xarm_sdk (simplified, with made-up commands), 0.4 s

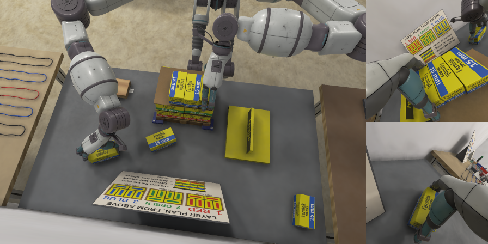R 829 -490 41, 0 0 -100, 37 -93 0, 119, tips 21 -20 149, 30 136 151, 6 134 153. L 603 -60 219, 2 -1 -100, -100 7 -2, 119, tips 21 20 150, 30 -134 152, 6 -122 155. Camera 1075 -135 1037, -38 -2 -93, -6 100 1
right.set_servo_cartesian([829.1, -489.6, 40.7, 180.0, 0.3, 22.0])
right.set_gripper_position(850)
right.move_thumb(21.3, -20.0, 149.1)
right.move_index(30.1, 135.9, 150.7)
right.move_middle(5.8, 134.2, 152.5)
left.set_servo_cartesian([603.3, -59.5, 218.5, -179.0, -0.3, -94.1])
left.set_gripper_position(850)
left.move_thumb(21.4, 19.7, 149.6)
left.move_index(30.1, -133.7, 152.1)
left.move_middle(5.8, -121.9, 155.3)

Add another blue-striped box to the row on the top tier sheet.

right.set_servo_cartesian([829.1, -489.6, 37.7, 180.0, 0.3, 22.0])
right.set_gripper_position(811)
right.move_thumb(21.0, -19.1, 149.5)
right.move_index(30.1, 132.3, 152.3)
right.move_middle(5.9, 116.9, 154.9)
left.set_servo_cartesian([603.5, -59.5, 218.1, -179.0, -0.3, -94.1])
left.move_thumb(21.6, 22.0, 146.9)
left.move_index(30.1, -136.8, 149.6)
left.move_middle(5.8, -124.5, 155.3)
